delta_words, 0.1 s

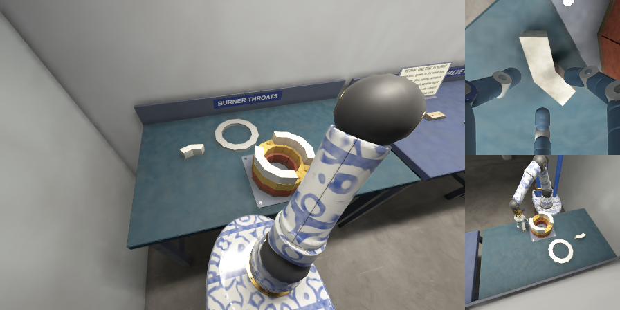R 385 576 396, -1 100 0, -63 0 78, 51, tips 0 -34 147, 29 17 147, -29 17 146. Base. Camera 654, 0 78 62, 100 0 0

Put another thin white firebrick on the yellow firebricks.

R down 1 tipaway 0 close 1i500500500m500500500 B500500500
